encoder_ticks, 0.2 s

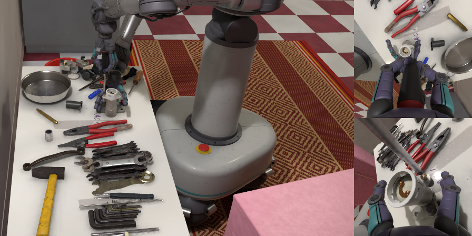R joints 50 12 58 43 28 -34 -25, 334 7 46, 18 85 -50, 79 -42 -44, 83, tips 0 -49 96, 8 48 97, -8 48 97. L joints 85 -1 59 67 -83 -61 -138, 356 -7 161, 1 2 -100, 90 -44 0, 7, tips 0 10 95, 8 -5 94, -8 -12 96. Torso joints 14. Camera 475 1153 838, -24 -78 -58, -97 21 11
2620,2180,2708,2535,2367,1664,1762,83,0,-49,96,8,48,97,-8,48,97,3014,2035,2719,2810,1103,1359,478,7,0,10,95,8,-5,94,-8,-12,96,14

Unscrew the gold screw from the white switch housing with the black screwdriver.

2620,2180,2708,2534,2367,1664,1762,83,0,-48,96,8,48,97,-8,48,97,3012,2034,2718,2809,1102,1361,480,0,0,-10,83,8,3,90,-8,10,84,14
